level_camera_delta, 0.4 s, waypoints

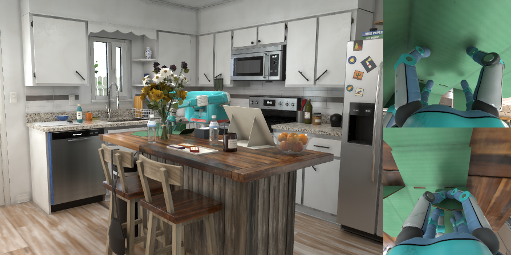R -242 361 3141, -7 100 -4, 100 7 -7, 1, tips 0 -7 123, 8 0 123, 0 7 123, -8 0 123. L -199 385 3041, -24 97 9, 41 18 -89, 92, tips 0 53 123, 49 0 123, 0 -52 123, -53 0 123. Base. Camera 1340, 0 12 99, 100 0 0

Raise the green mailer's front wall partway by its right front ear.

R500506502500500500499t500501500i499500500m500499500r501500500 L502512500500500501499t500498501i520500498m500499499r501500500 B500500500
